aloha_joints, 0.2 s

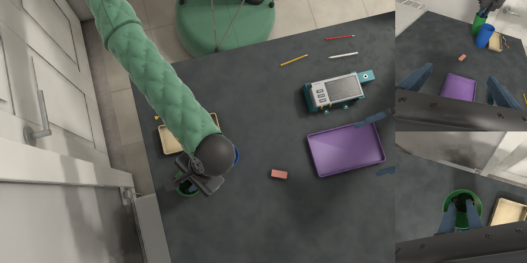R joints 81 -16 -77 58 53 -94 -100, 847 394 108, 35 -7 -93, -18 -98 0, 21. L joints -36 57 59 115 -76 70 -38, 530 700 180, 69 -46 -56, -56 -83 -2, 110. Torso joints 663. Camera 853 421 1031, -14 -9 -99, -58 81 0
[-0.625, 0.994, 1.026, 1.999, -1.319, 1.221, -0.664, 1.00, 1.409, -0.277, -1.350, 1.009, 0.924, -1.643, -1.747, 0.19, 0.663]

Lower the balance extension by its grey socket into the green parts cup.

[-0.626, 0.994, 1.026, 1.999, -1.319, 1.221, -0.664, 1.00, 1.437, -0.272, -1.325, 1.050, 0.933, -1.682, -1.728, 0.26, 0.663]
